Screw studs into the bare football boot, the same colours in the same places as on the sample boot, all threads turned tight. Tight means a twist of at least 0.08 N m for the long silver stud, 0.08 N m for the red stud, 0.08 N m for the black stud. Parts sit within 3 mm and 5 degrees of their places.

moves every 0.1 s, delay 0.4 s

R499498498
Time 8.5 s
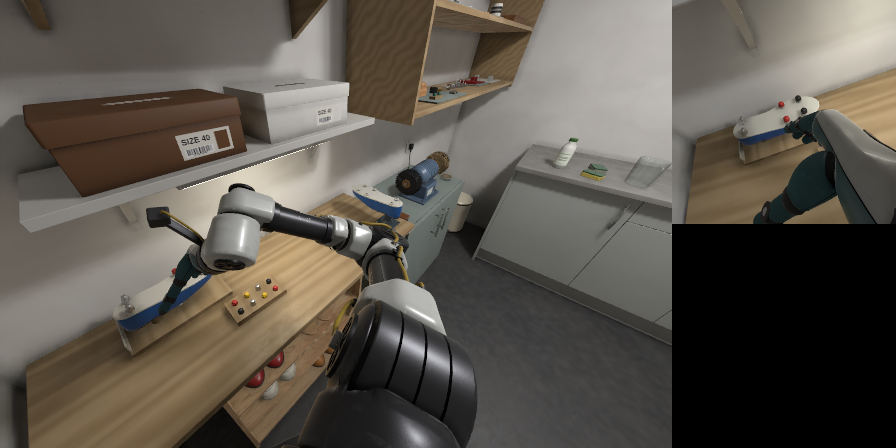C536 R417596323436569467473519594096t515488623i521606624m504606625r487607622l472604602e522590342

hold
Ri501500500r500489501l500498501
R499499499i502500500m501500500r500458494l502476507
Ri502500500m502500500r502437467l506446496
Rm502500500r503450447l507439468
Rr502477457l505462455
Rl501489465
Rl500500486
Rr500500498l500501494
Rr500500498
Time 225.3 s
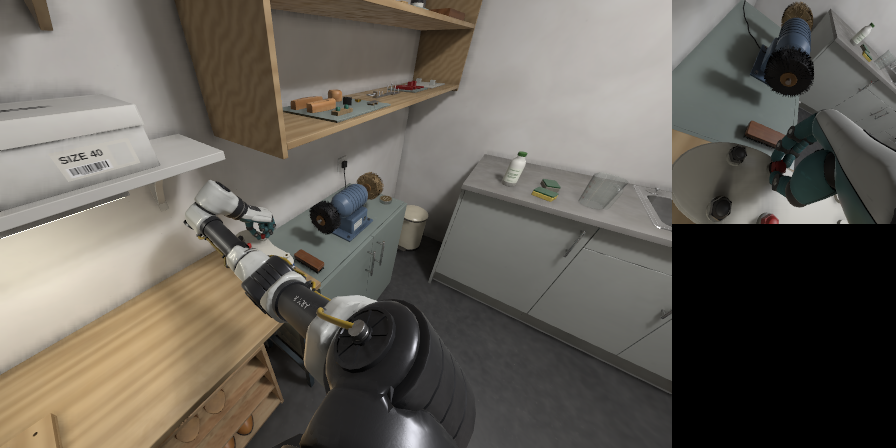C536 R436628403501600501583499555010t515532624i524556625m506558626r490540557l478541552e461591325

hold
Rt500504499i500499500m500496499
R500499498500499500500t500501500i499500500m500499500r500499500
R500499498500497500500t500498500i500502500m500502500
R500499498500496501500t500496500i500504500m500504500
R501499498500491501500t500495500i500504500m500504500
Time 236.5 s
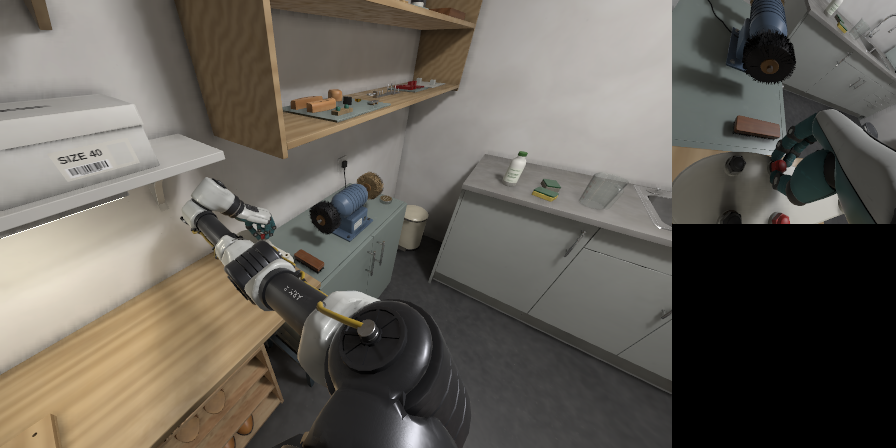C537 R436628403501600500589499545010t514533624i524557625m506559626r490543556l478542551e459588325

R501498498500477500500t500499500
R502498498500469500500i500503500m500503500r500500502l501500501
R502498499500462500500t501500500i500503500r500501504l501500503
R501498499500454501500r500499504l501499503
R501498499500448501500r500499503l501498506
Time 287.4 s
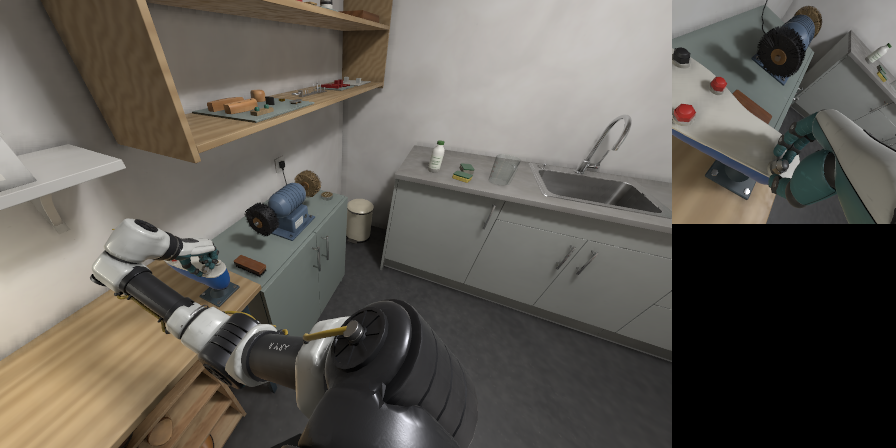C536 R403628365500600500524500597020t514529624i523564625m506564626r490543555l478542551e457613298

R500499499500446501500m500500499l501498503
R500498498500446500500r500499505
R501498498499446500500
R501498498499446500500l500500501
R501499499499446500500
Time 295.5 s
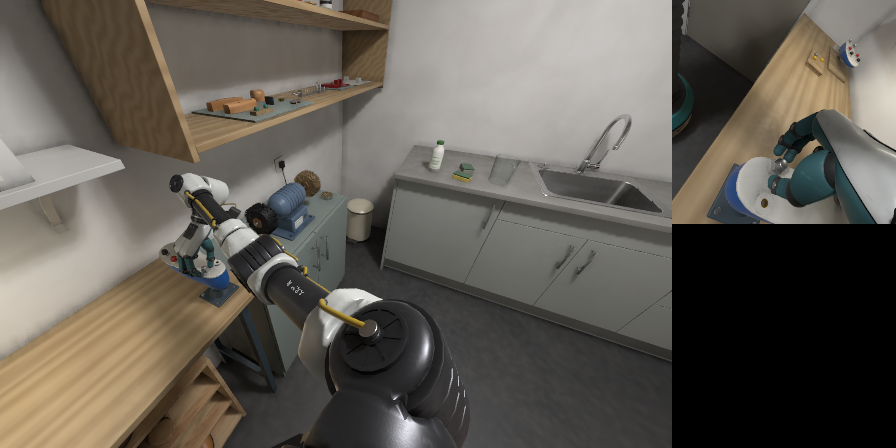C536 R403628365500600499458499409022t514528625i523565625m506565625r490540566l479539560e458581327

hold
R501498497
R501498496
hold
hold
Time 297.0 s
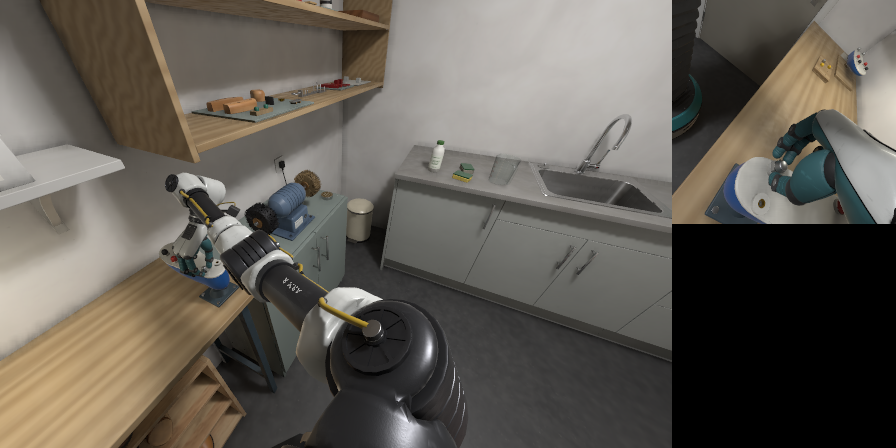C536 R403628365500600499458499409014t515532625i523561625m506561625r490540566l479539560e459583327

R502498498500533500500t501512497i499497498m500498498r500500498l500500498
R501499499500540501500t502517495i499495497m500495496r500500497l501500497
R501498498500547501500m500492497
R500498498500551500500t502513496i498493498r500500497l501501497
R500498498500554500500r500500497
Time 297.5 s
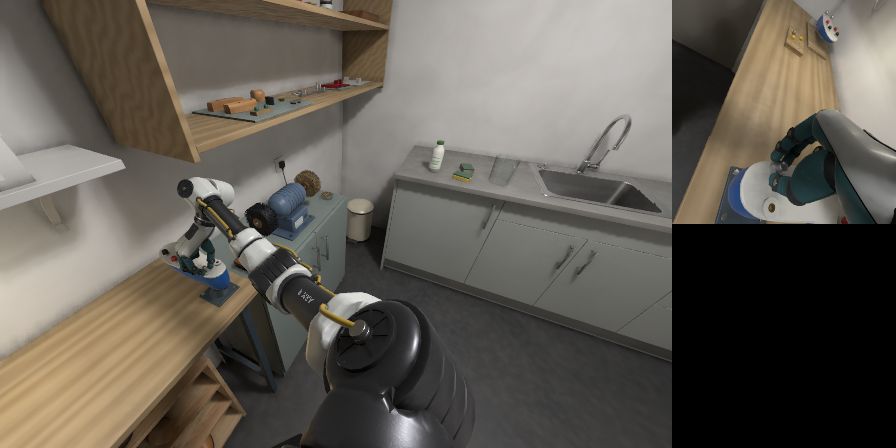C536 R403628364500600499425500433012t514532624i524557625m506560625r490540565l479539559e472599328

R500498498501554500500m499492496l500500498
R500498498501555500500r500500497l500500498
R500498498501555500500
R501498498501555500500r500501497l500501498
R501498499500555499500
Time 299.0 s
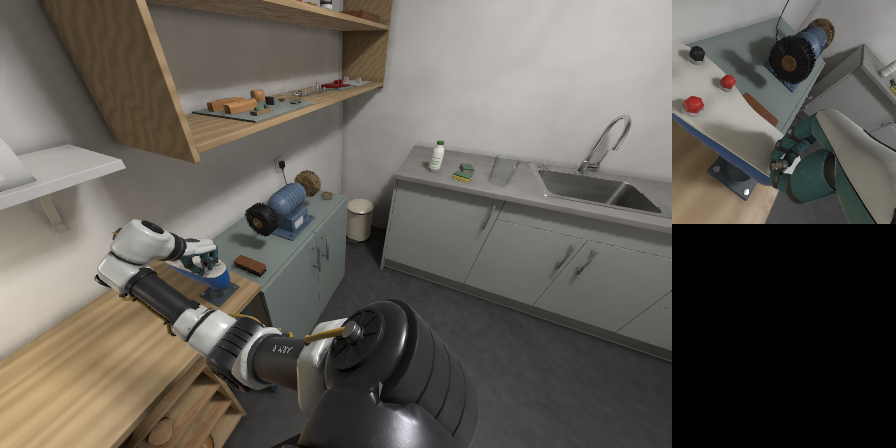C536 R403628365500600500548500588009t515534624i524557625m506559625r490542556l478542551e453608298

R502498497500498500500t500512497m500495498r500501500
R501498497500497500500t500505499i499497499m500498499
R501498497500496500500t500499500i500501500m500501500r500499500
R501498497500492500500t500497500i500502500m500503500r500499500
R501498498500476500500t499496500i500504500m500504500
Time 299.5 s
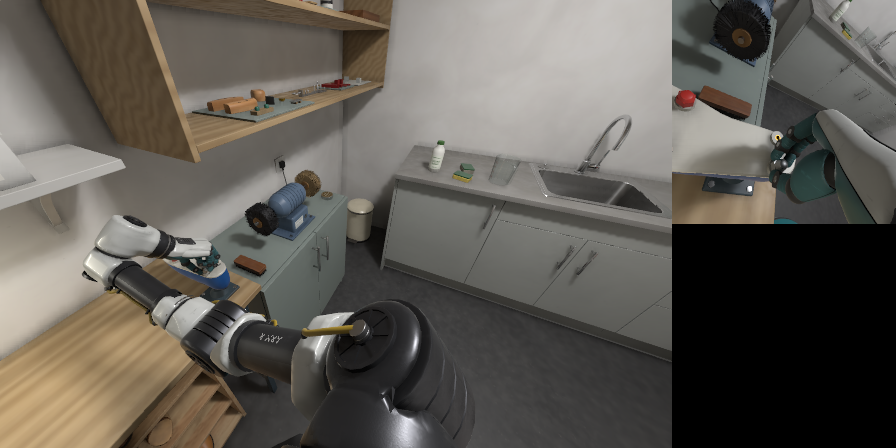C536 R403628365501600501569499573009t516534624i525557625m506558625r490542556l478542551e448601299

R501498498500458500500t499495500i500507500m500506500r500499502l500499501
R501499498500447500500t499497500i499507499m500506500r500499506l500498505
R501498499500445500500i499503500m500503501r500499506l500499504
R501498500500445500500r500500503l501498504
R500498499500446500500m500499500r500500502l501499504
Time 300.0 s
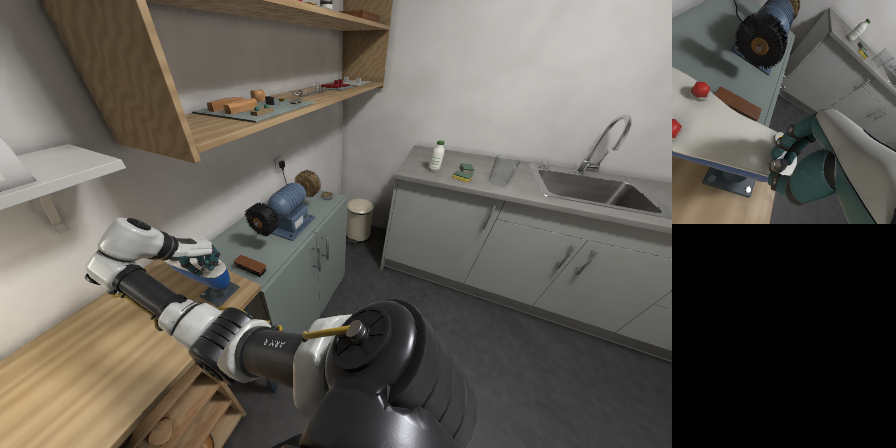C536 R403628365500600500542499591018t516530625i525563626m506563625r490541557l478541551e454609298

R500499499500446501500r500500502l501499504
R500498499500446501500
R501498499500445501500r500500502
R500497498499445500500r500500502
R500498498499446500500
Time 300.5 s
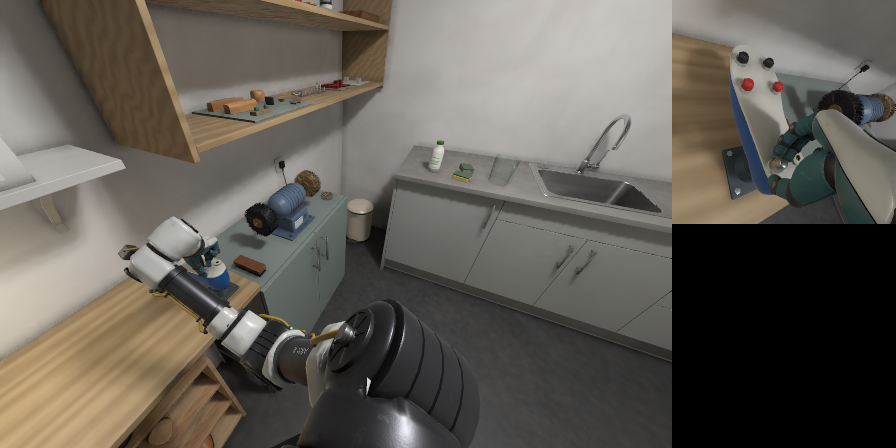C536 R403628365500600501450500587023t515528625i524566626m506566625r490541563l479539558e471621304

R500497499499446501500
R501498499498446501500
R501497499498447501500
R500497499499449501500
R500497499499452500500
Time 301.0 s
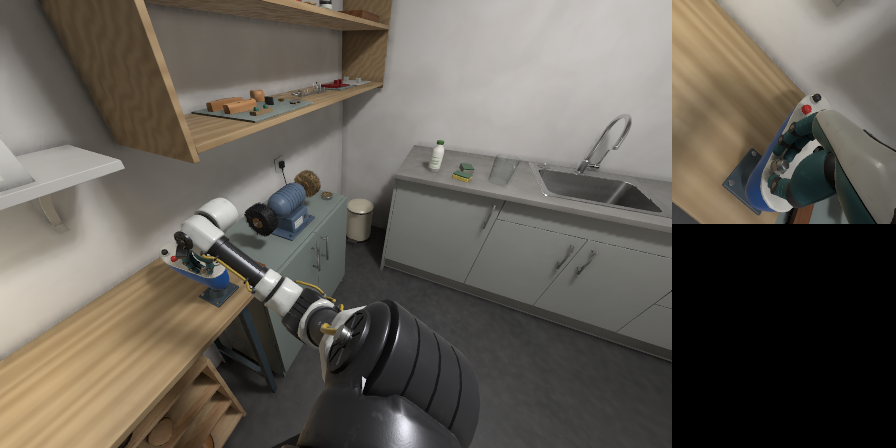C536 R403628364500600501400500508023t515528625i524566626m506565625r490540566l479539559e485614322

R500497498499458500500
R500497497500468500500
R501497498500474500500
R502497499500475500500
R502497498500479500500
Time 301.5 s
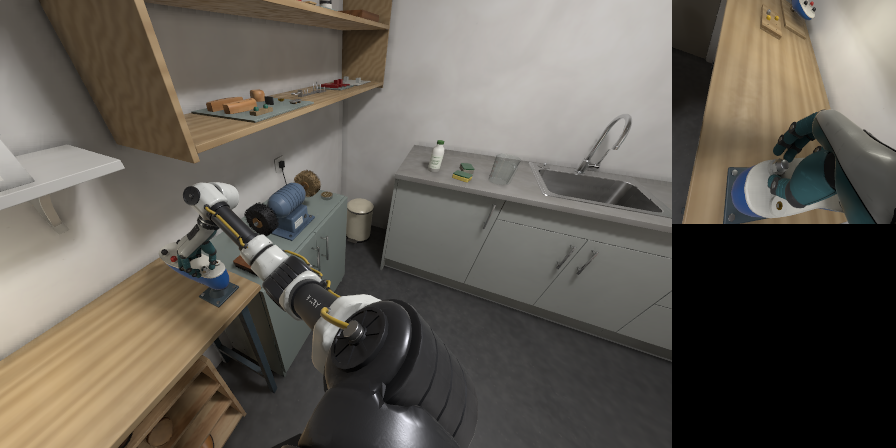C536 R403628364500600499429499430023t515528625i524566626m506565625r490540566l479539559e470597328

R501498497501488500500
R501498497501496500500
hold
hold
hold
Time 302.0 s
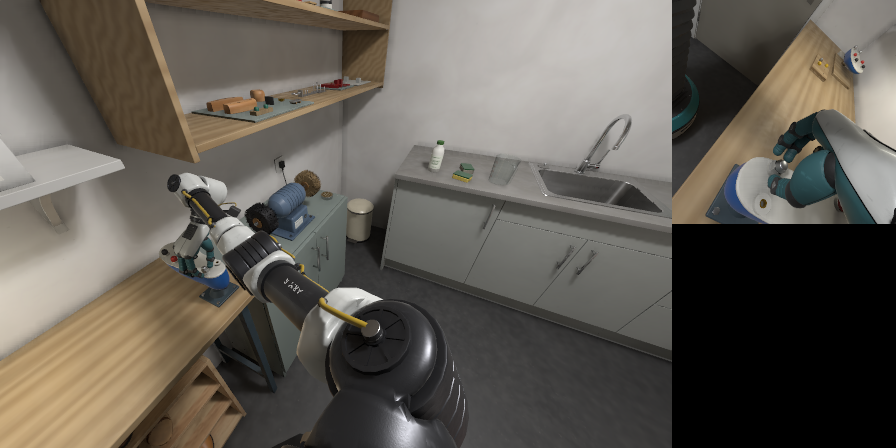C536 R403628364500600499460499408023t515528625i524566626m506565625r490540566l479539559e458582327

hold
R501498498500501500500t500505500i500494500m500495500
R501498498500502500500
R502498498500504500500t500505500i500494500m500495500
R502498498500506500500t500500499i500494500m500495500
R501498498500514500500i500494500m500495500
R501498498501523500500t500499500i500493500m501500500
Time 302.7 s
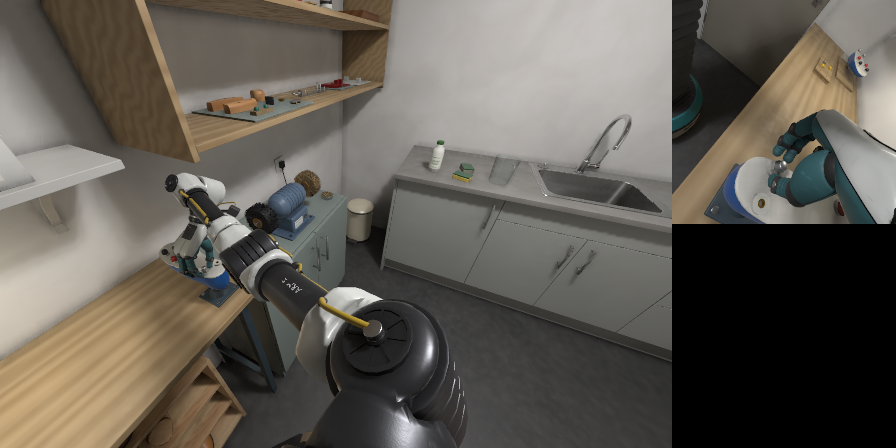C536 R403628365500600499459499409016t515531625i524561626m506562625r490540566l479539559e458582327

R502498498501528500500t500505499i499498499m500499499
R502499499500532501500t501511498i498496498m500496498r500500498l500501499
R501499499500540501500t502515496i498494497m499493497r500500497l501500497
R501498499500546500500i498493496m499492496l501500497
R500498498500551500500t501512496i498492496r500500497l501500497
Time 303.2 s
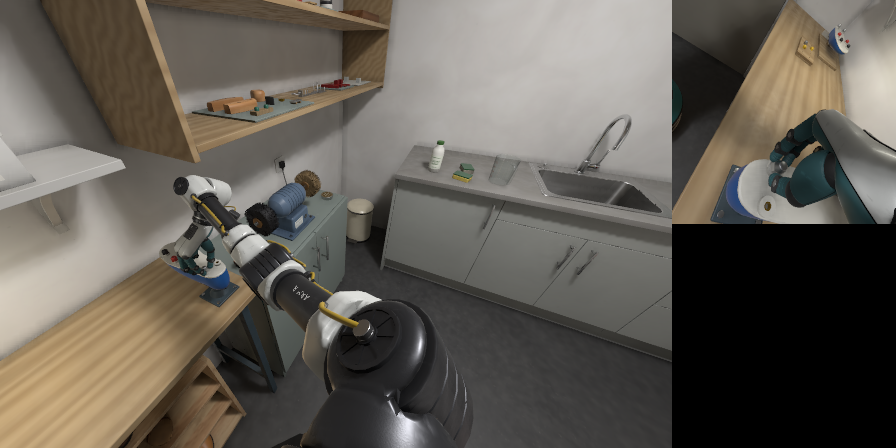C536 R403628365500600500435500424012t515531624i525555626m507560626r490540566l479539559e468595328

R500498498500553500500r500500497
R500498498500554501500l500500498
R501498499500554501500i498493498r500500497l500500498
R501498499501555500500
R501498499501554499500r500501497l500501498
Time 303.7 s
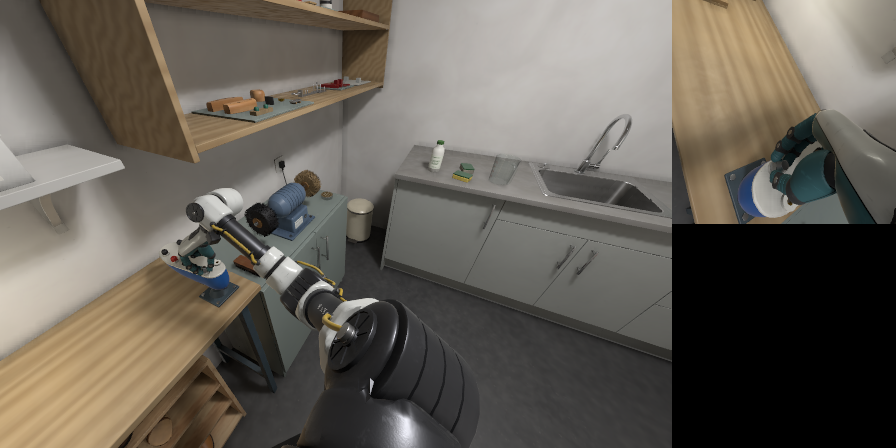C536 R403628364500600500400500495009t515534624i524555625m505559625r490540561l479539555e485612324

R501498499500554499500
R501498499500554499500
R502498499501554499500i499492497r499501499l500501499
R502498498501555499500
R502498498500554499500
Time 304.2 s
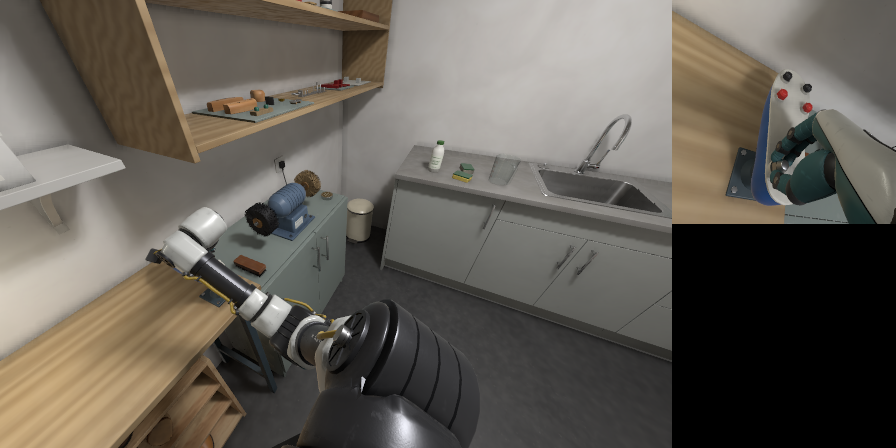C536 R403628365499600500438499579009t515534624i523556626m505560625r491541557l479540552e475621307

R502498498500555499500t500511497r500501499l500501499
R502498498500555499500
R502498498500549499500
R502497497500531499500
hold
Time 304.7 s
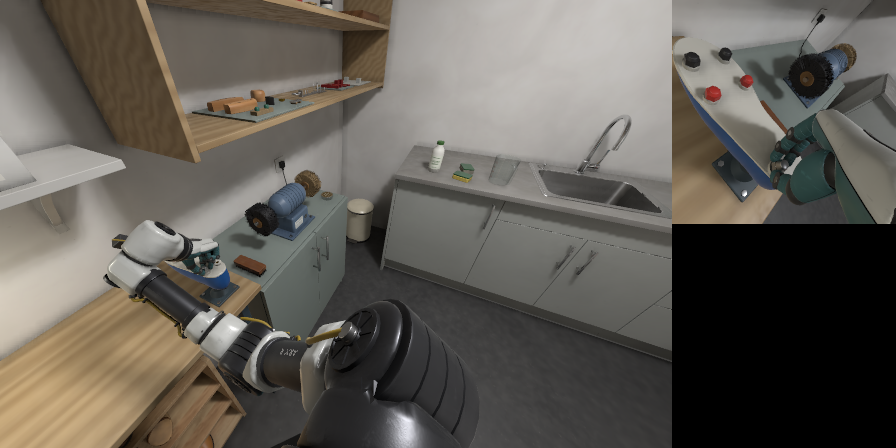C536 R403628365499600501529500596008t515534624i525556626m505559625r490542556l478541551e457612298

R502498497499502499500t501512496m501492497r500501500
hold
hold
hold
R502498498499499500500t500506499i499497499m500496499
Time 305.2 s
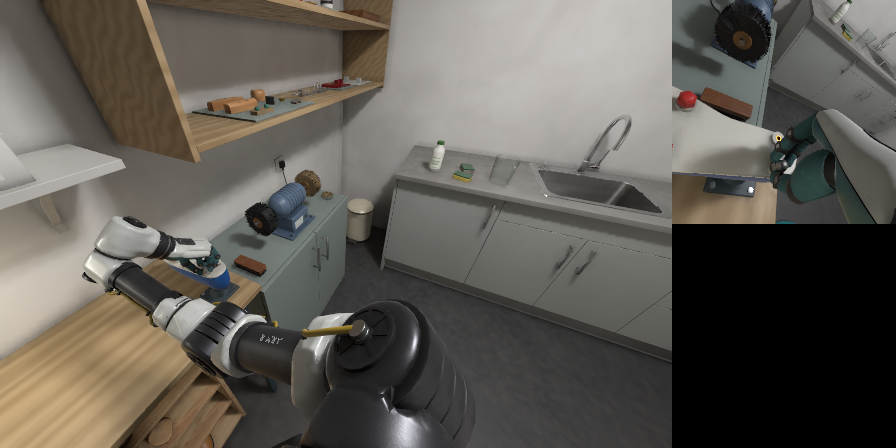C536 R403628365500600502569499573008t514534624i525555625m506559625r490543556l478542551e449602299

R502498498499497500500t500499500i500501500m499500500
R502498498499496500500t500498500i500502500m500502500
R501498498499492499500t500496500i500504500m500504500
R501499498499476499500t500494500i500510500m500506500r500498502l500499502
R501499498499458500500t500496500i499509499m500506499r500499503l500499503
R502499498500448500500t500499500i498506500m500503500r500498507l501498506
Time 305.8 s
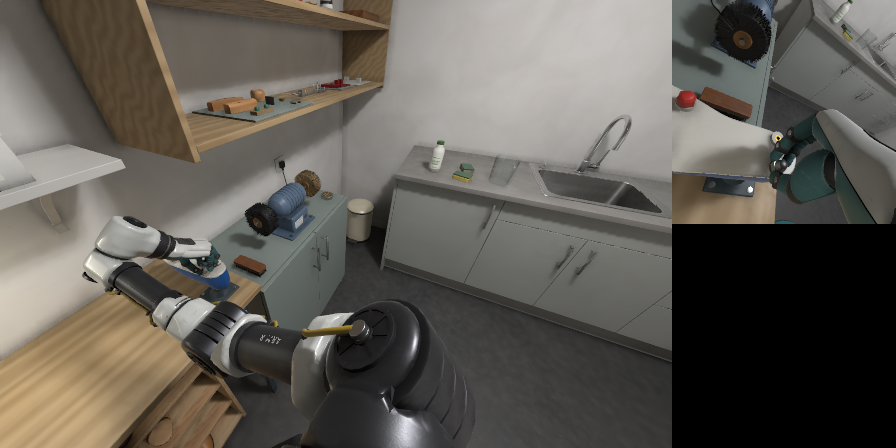C536 R403628365500600501567499574011t515533624i525557626m506559626r490543556l478542551e449602299

R501498499500446500500i499500500l500499504
R501499499500446500500m500499500r500499503l500500503
R500499499500446500500r500500502l500500502
R500498499500446500500r500500502
R500498499500446501500
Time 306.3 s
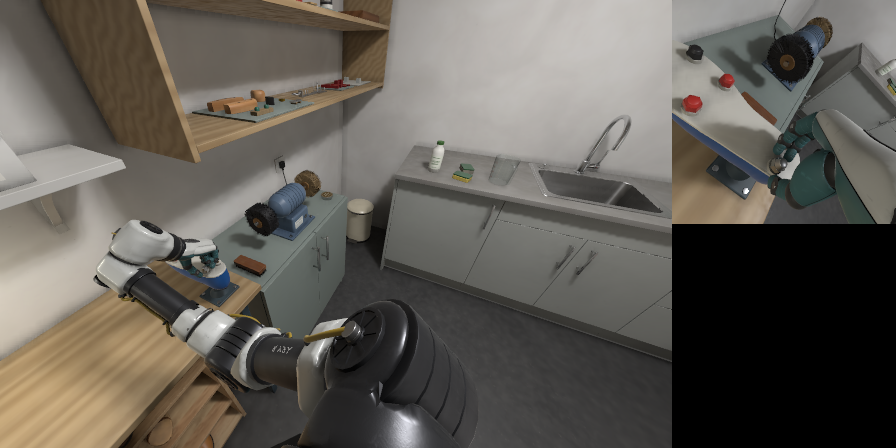C536 R403628365500600501514499599024t515528624i524567625m506566625r490541561l478540555e461616298

R501498499499446501500r500500502l501500501
R501498498499446500500
R500498499499446500500l500500501
R500498499499446500500l500499501
R501498499498446501500
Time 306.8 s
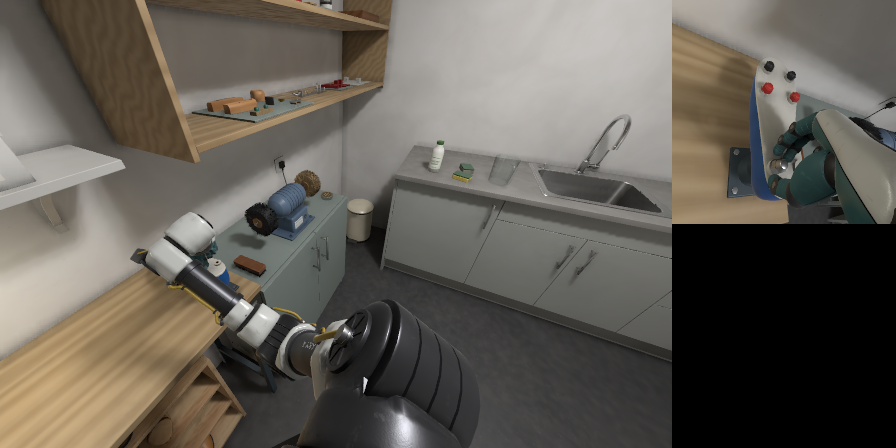C536 R403628365500600501427499569022t515528624i524565626m506565625r490541565l478540558e479620311

R501497499498446501500
R501497499498449500500
R500497499499452500500
R500497499499459500500
R500497498500468501500
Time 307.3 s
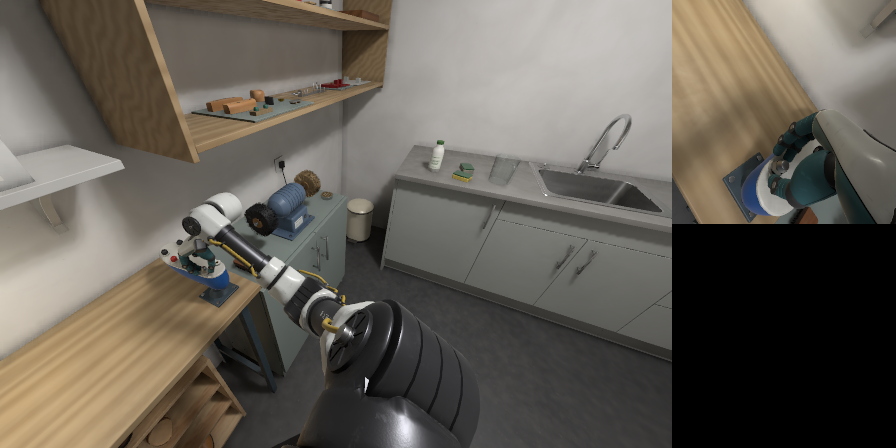C536 R403628364500600501402500480022t515528624i524565626m506565625r490541566l479539560e482608326

R501497498500474500500
R502498498500476500500
R502497498500479500500
R501498498501487500500
hold
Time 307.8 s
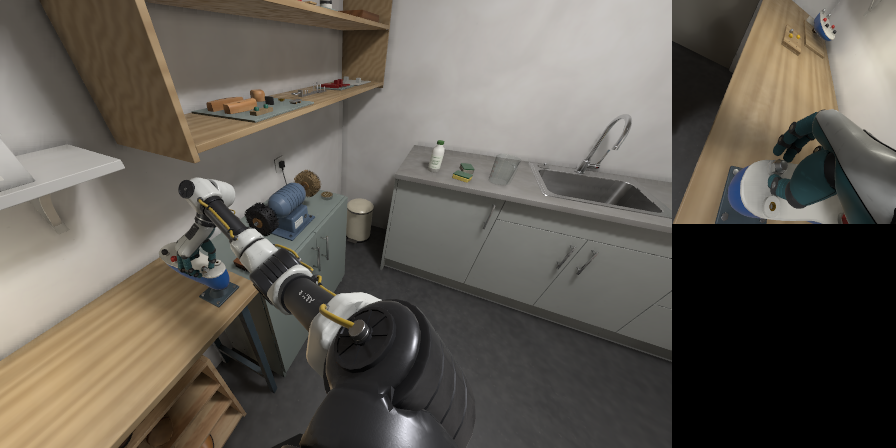C536 R403628364499600499440499420022t515528624i524565626m506565625r490541566l479539560e465591327

hold
hold
hold
R502498497500501500500t500502500i500497500m500498500
R501498497500502500500t500505500i500494500m500496500
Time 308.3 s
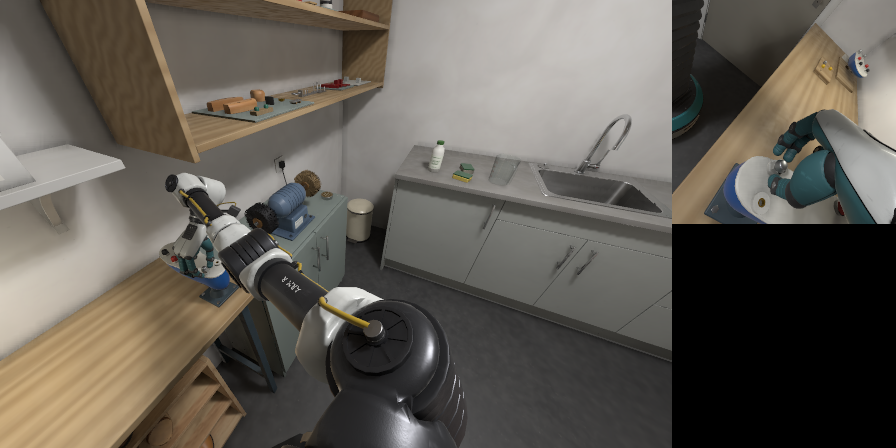C536 R403628365500600499460499408022t515528624i524565626m506565625r490541566l479539560e458581327

R501498497500504500500m500496500
R501498498500506500500t500504500i500494500m500495500
R501498498500514500500t500499500i500494500m500495500
R501498498500523500500i500494500m500495500
R502498498500528500500t500503499i499498499m500499500
R502498498500532500500t501509498i498497498m500498498r500500499l500500499
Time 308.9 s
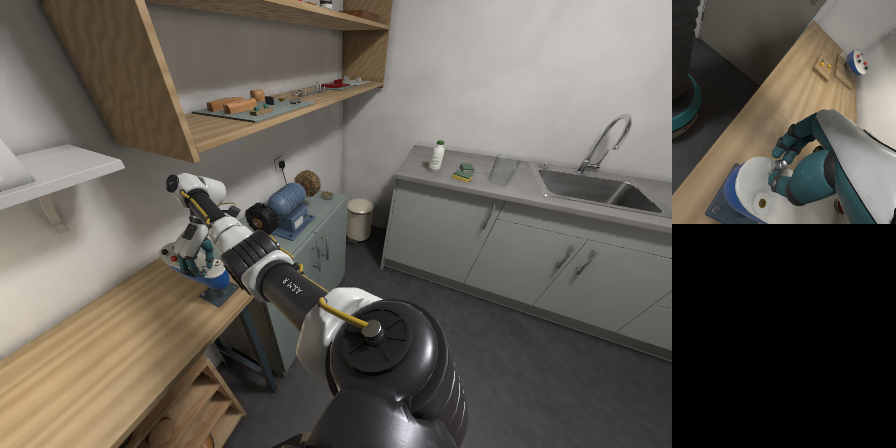C536 R403628365500600499457499410015t515531625i524560626m506561625r490541566l479539560e460585327

R502499499500540500500t501514496i498495497m499495497r500500497l501500497
R501499499500546501500t502515495i498493497m499492496
R501498498501551501500t502514496r500500497l501501497
R501498498500553500500t501512496i499492497r500500497l501501497
R500498498500554500500
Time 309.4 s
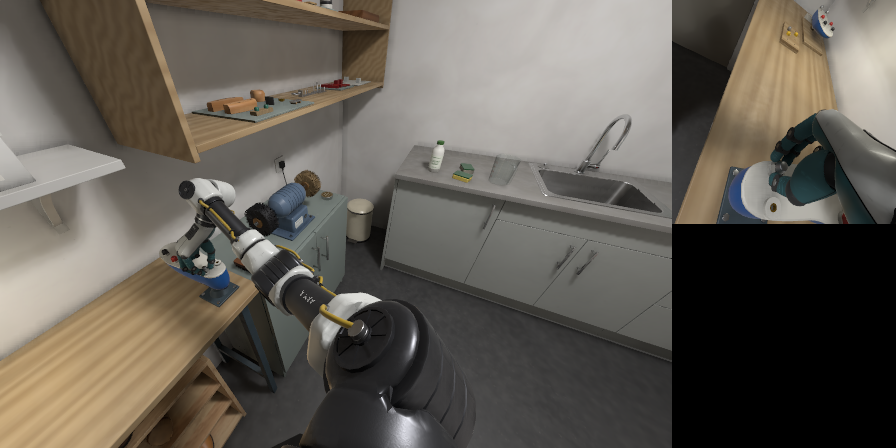C536 R403628364500600500422500438011t515532624i524556625m506560625r490541565l479539559e476602328

R500498499500554500500r500500497l500500498
R501498498501554500500
R501498498501555500500i498494498r500500497l500500498
R501498499500554499500
R501498499500554499500
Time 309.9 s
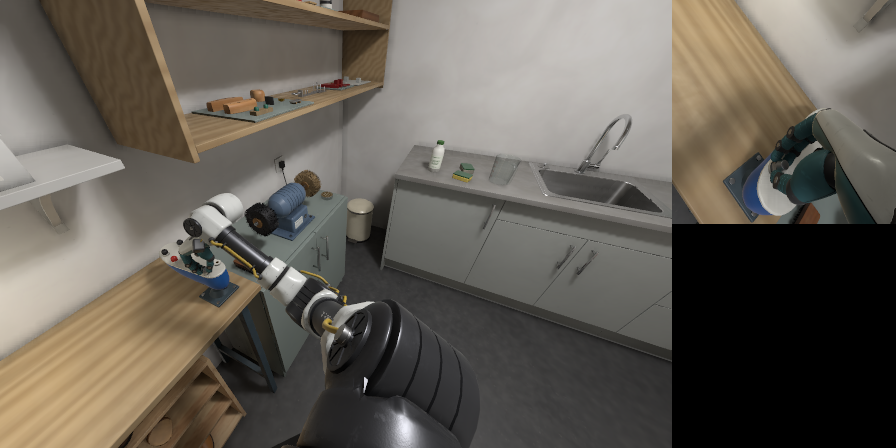C536 R403628364499600500403499523009t514534624i524556625m506560625r490541561l480540554e485617318

R501498498500554498500i498493497r499501498l500501499
R501498498500555498500t502510498i498493498m500493497
R501498498500555499500t502508498i498494498m500494497
R502498498500554499500t502510498m500493497r500502499l500501499
R502498498500554499500t501512496i498493497m500492496
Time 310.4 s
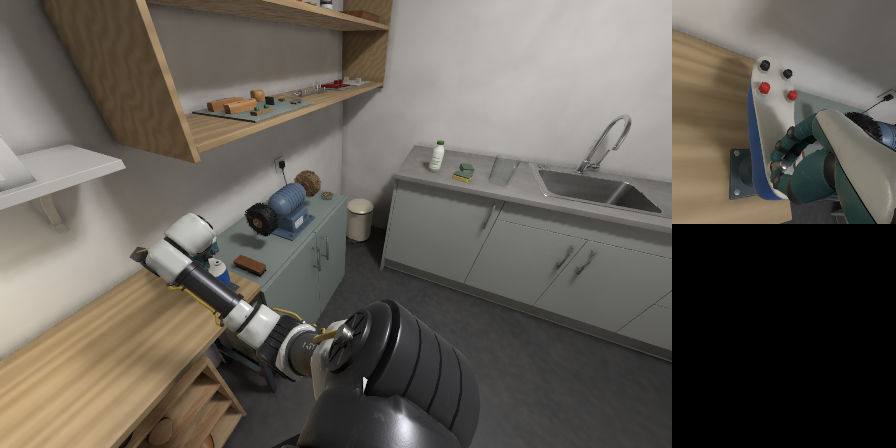C536 R403628365499600500463499593009t514534624i524556625m506559625r491540558l479540552e468620301

R502498497500550499500i498492497m500493497
R502498497500531499500t500513496i498491497m500492497
R502497497500512499500i498492497
hold
R502498497499500500500
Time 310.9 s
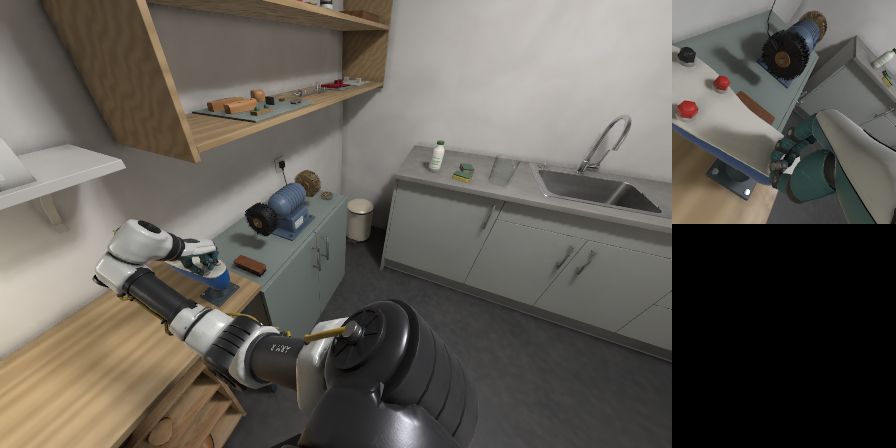C536 R403628365500600501554499584009t515534624i524556625m506559625r490543556l478542551e450605299

hold
Rm500493497
Rt500506498i499497499m500496498
R501498497499498500500t500499500i500501500m500501500
R501498497499496500500t500498500i500502500m500502500
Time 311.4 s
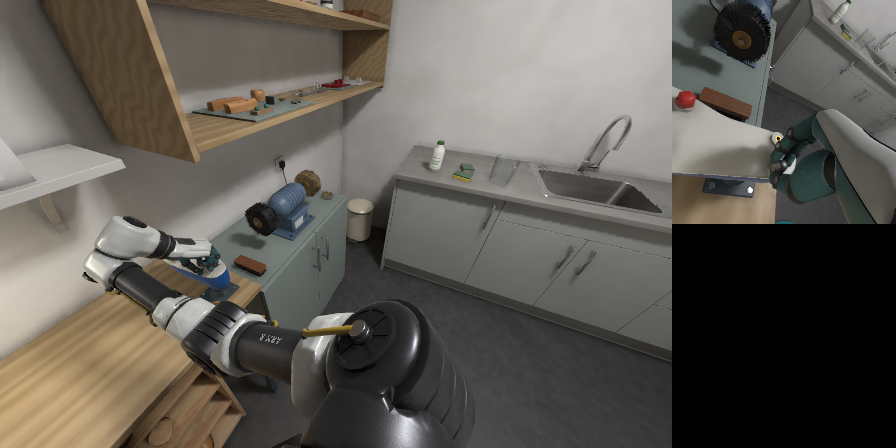C536 R403628365500600501569499572009t515533624i524556625m506559625r490543556l478542551e449602299

R502498497499495500500t500496500i500504500m500504500
R501498497500483500500t500494500i500508500m500506500r500499502l500499502
R500499498500464500500t500497500i500508499m500505500r500499504l500499503
R500500498500450500500i499506500m500502500r500497505l501498506
R501499499500447500500i499502500r500499506l500500504
R501498499500446500500i499499500r500500504l500500502
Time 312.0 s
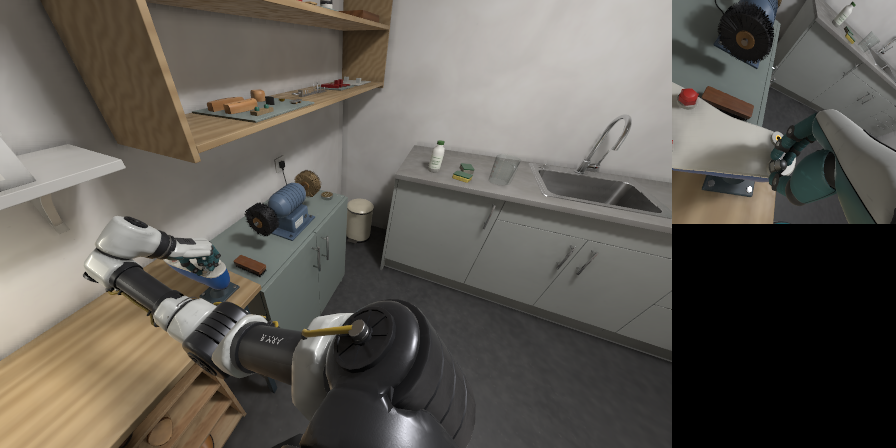C536 R403628365500600501565499576016t515530624i525560626m506562625r490543556l478542551e450604299

R501498499500446500500r500500504l500500502
R501498499500446500500i500499500r500500502
R501498499500446500500r500500502
R500498499500446500500r500500501l500500501
R500498498499446500500l500500501
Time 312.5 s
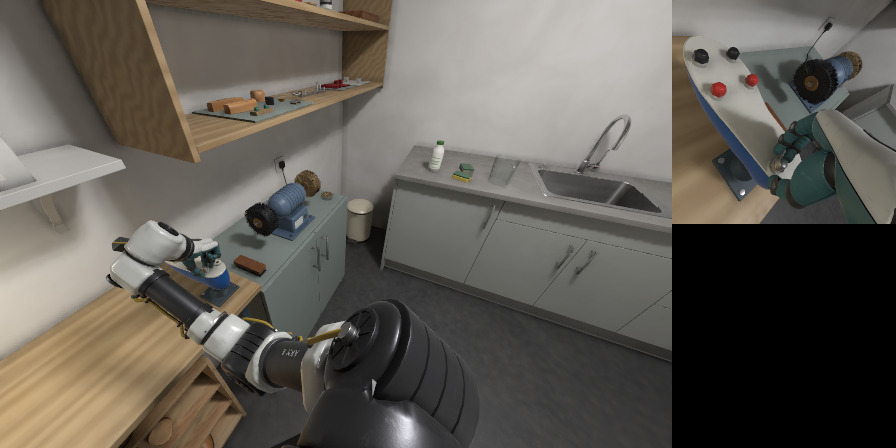C536 R403628365500600501484499599023t515528624i524566625m506565625r490541563l478540556e466619300

R500498498499445500500
R501498499498446501500
R501498499498446501500
R501498499499447501500l501499501
R500497499499448500500
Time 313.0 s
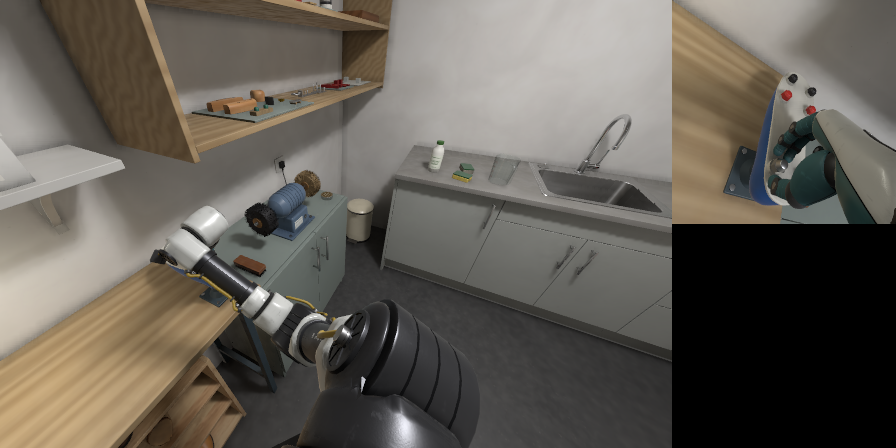C536 R403628365500600501410500543023t515528624i524565625m506565625r490540566l478540559e483618317

R500497499499450500500
R500497499499456500500
R501498498499464500500
R501497498500472500500
R501497498500476500500
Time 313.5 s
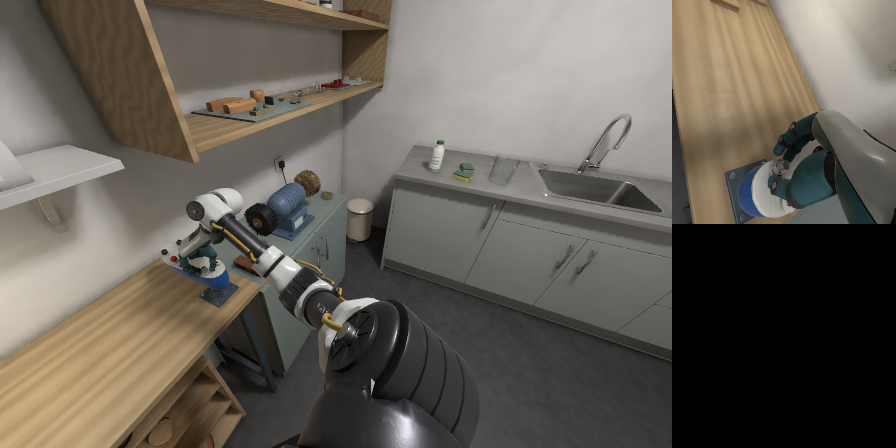C536 R403628364500600500411500453023t515528624i524565625m506565625r490540566l479539560e476603327

R501497498500477500500
R501498497500483500500
hold
R502498498
hold
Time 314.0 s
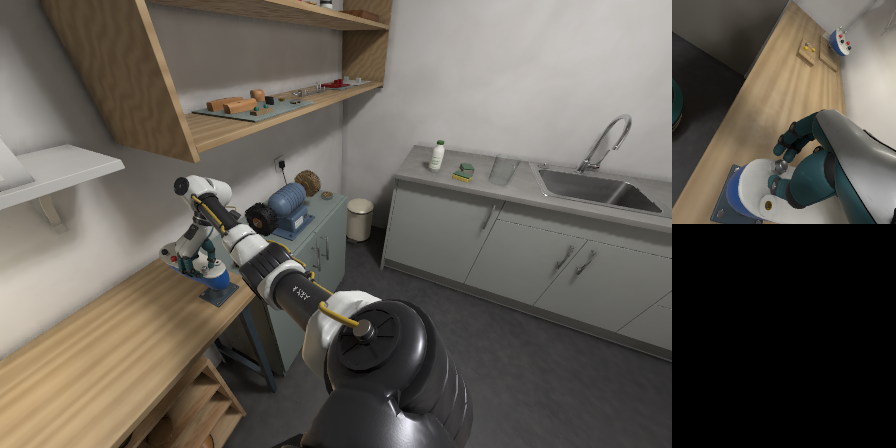C536 R403628365500600499450499413023t515528624i524565625m506565625r490540566l479539560e460585327

hold
hold
R501498497500501500500t500504500i500497500m500496500
R501498497500502500500t500505500i500495500m500495500
R501498498500503500500t500505500i500495500m500495500
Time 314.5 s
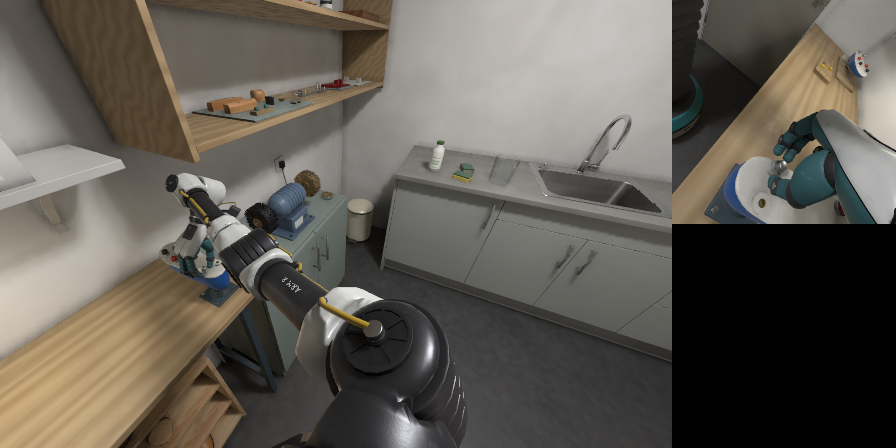C536 R403628365500600499460499408023t515528624i524565625m506565625r490540566l479539560e458582327

R501498498501506500500t500499500i500495500m500495500
R501498498501514500500i500495500m500495500
R502498498500523500500i500495500m500494500
R502498498500528500500i500495500m500500499
R502499499500533500500t500504499i499499499m500498498
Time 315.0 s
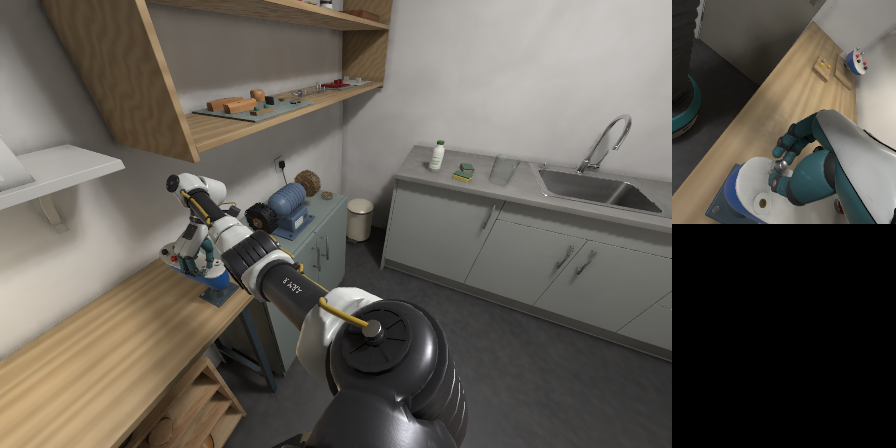C536 R403628365500600499457499410014t515531625i524561625m506560625r490540566l479539560e459584327

R502499499500540501500t501509498i499497498m500495497r500500499l500500499
R501499499500546501500t501514497i498495498m500492497r500500497l500500497
R501498499500551500500t502514496i499493497m499490496l501500497
R501498499500553500500r500500497
R501498499501554500500m499489495r500500497l501501497
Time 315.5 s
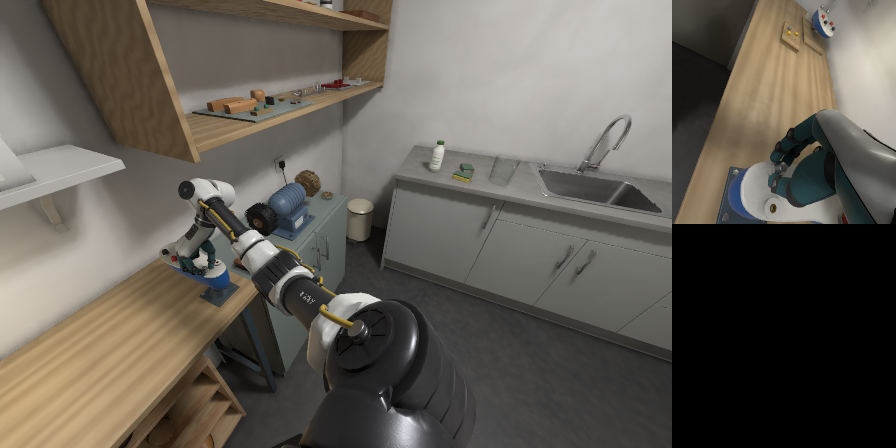C536 R403628364500600500422500438012t515531624i524556625m506559626r490540566l479539560e476602328

R501498499501554500500t501512496i498494498
R501498499501555500500m500488495r500500497l500500498
R501498499501556500500r500500497l500500498
R501498499501555499500
R502498498500554499500
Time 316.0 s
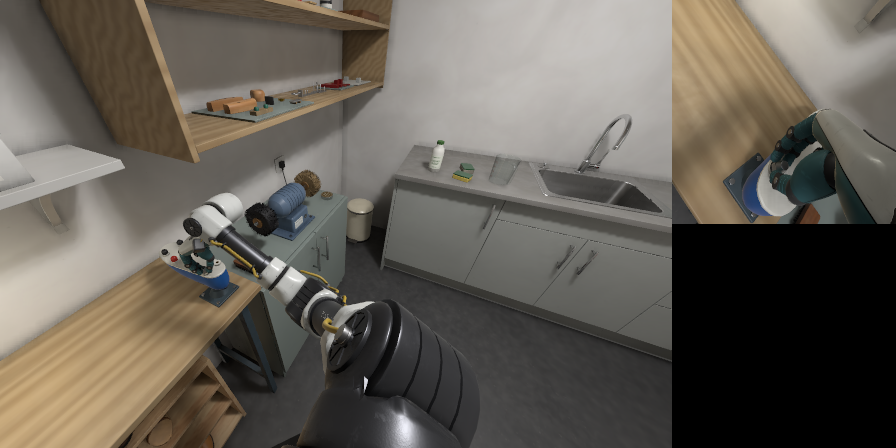C536 R403628364499600500403499523009t515533624i524555624m506559626r490540561l479539555e485617318

R502498498500554499500m499489496r499501498l500501499
R502498498500555499500
R502498498501555498500m499488495l500501499
R501498497500554498500
R501498497500554499500r500502499l500501499
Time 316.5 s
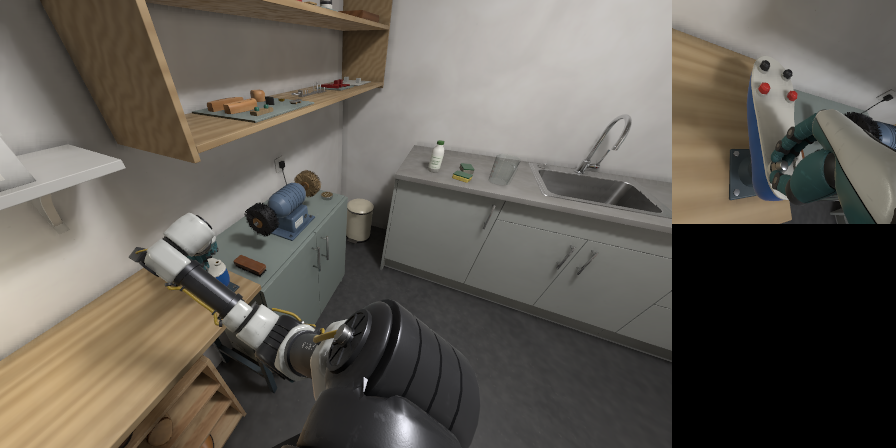C536 R403628365499600500463500593009t515534624i524556625m507559626r491540558l479540553e468620301

R502498497500550499500
R502498497500532499500
R501498496500512499500
hold
Rt498512497
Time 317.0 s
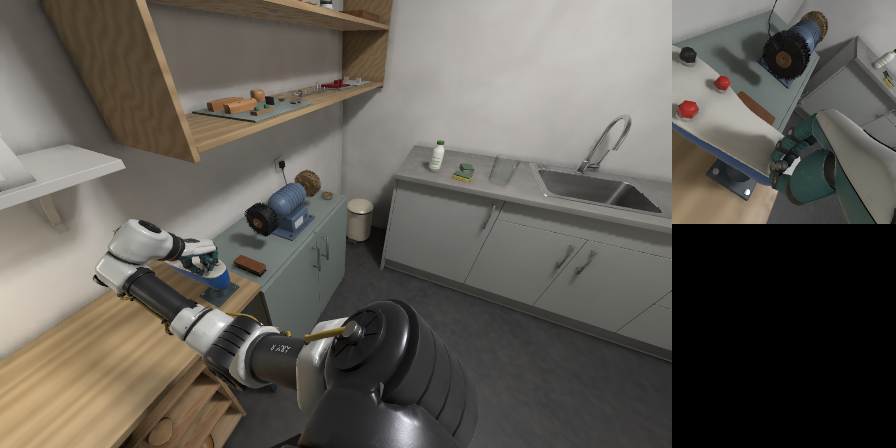C536 R403628365499600501554500584009t516533624i524556625m506558626r490542556l478541551e450605299

Rm500490495
R501498496t499506499i499497499m500495498
R501498496499498499500t500500499i500501500m500501500
R501498497499497499500t500498500i500502500m500502500
R501498497500496499500t500495500i500504500m500504500
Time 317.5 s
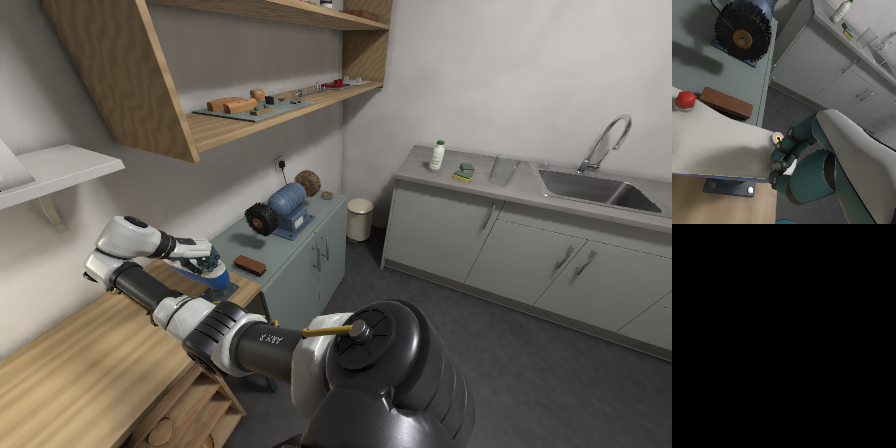C536 R403628365500600501569499573009t516533624i524556625m506558626r490543556l478542551e448602299

R501498497500483500500t500494500i500507500m500508499r500499502l500499502
R501499498500464500500t499496500i500508500m500507499r500499504l500499503
R501499499500451500500t499500500i499506500m500503499r500497505l501497504
R501498499500447500500i499502500r500499506l501499505
R501497499500446500500i500499500
R501498499500446500500m500499500r500501503l500500503
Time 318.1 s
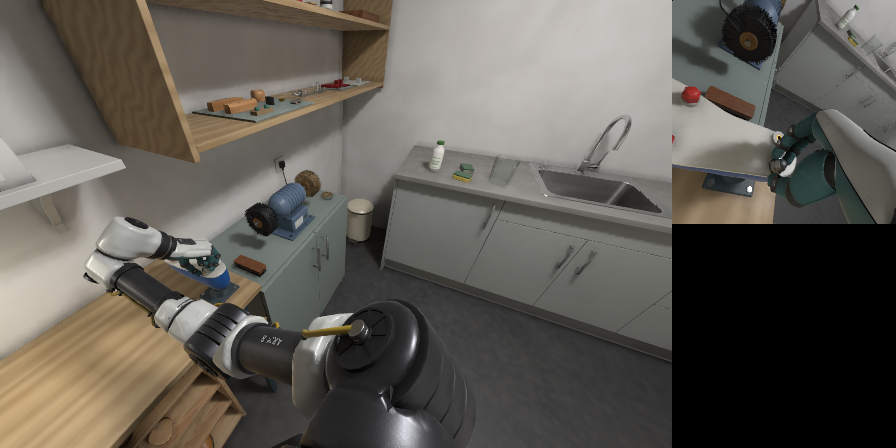C536 R403628365500600500555500583021t516528624i524563625m506565626r490542557l478541552e453608298

R501498499501446500500r500500502
R500498499500446500500r500500502l500500502
R500498498500445500500
R501498499499446500500r500500501
R501499499499446500500
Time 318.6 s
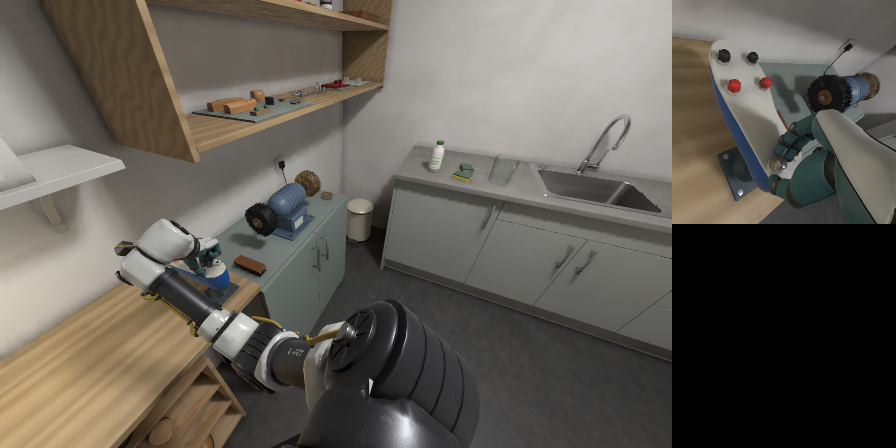C536 R403628365500600500466500594023t515528624i524565625m506566625r490541564l478539558e470621303

R501498499499446501500
R500498499499446501500
R501498499499447500500
R500497499498448500500
R500497499498451500500
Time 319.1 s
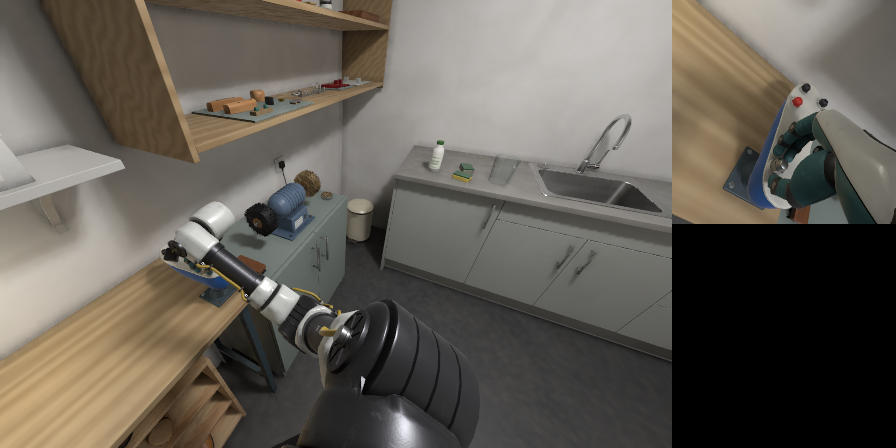C536 R403628364500600501403500525022t515528624i524565625m506566625r490541566l478539560e485615321

R500497499499456500500
R501497499500465501500
R501497498500472501500
R502498498500476500500
R501498498500477499500
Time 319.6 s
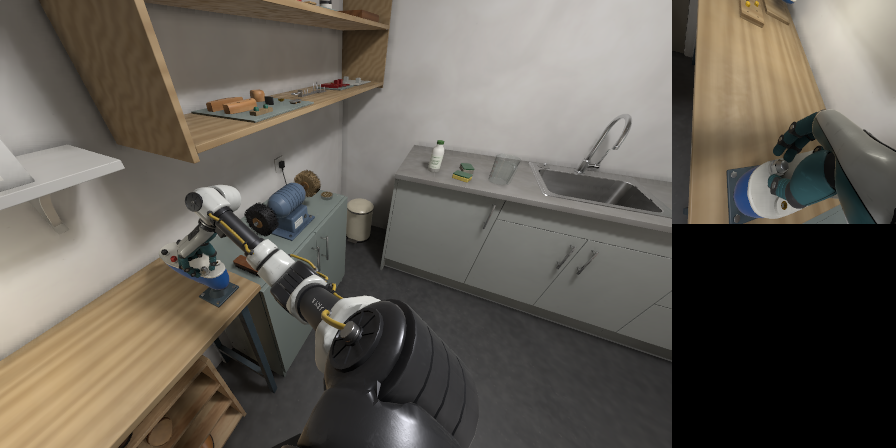C536 R403628364500600499420499439022t515528624i524565625m506566625r490541566l478539560e472599328

R501497498501483500500
R501497497501492500500
hold
R502498498
hold
